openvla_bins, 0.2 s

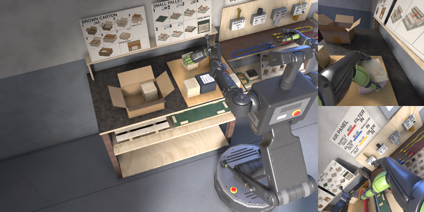R 785 -448 1812, -95 -6 31, 26 -70 67, 96, tips 15 -12 123, 21 106 124, 4 106 125, -13 107 122, -28 104 102. L 226 -356 2079, -33 3 94, 87 -37 32, 92, tips 15 7 125, 22 -102 126, 4 -99 125, -13 -107 122, -28 -104 102. Base. Camera 1481, -6 -63 -77

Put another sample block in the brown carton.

128 128 128 128 128 128 255 128 128 128 128 128 128 128 128 128 128 128 128 128 128 128 128 127 128 116 133 124 255 128 130 127 128 128 128 128 126 128 128 128 128 127 126 127 128 128 128
